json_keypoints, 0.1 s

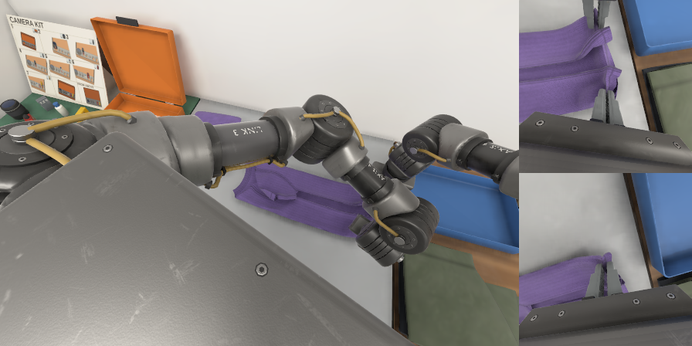R 588 -64 63, 9 1 -100, 20 -98 1, 7. L 452 -97 65, 50 -5 -87, -8 -100 1, 2. Base. Camera 105 41 715, 42 31 -86, 59 -81 0
{"right": {"points": [577.1, -65.1, 183.0, 585.0, -50.3, 63.3, 590.4, -77.2, 63.5]}, "left": {"points": [392.4, -91.5, 168.5, 451.2, -108.5, 64.7, 453.0, -86.2, 64.5]}, "base": [0.0, 0.0, 0.000]}

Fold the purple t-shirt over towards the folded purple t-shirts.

{"right": {"points": [570.3, -59.5, 200.2, 583.4, -45.4, 81.1, 587.5, -70.3, 81.3]}, "left": {"points": [386.1, -77.9, 184.3, 447.7, -96.8, 82.3, 450.1, -72.6, 82.1]}, "base": [-0.1, 0.0, 0.000]}
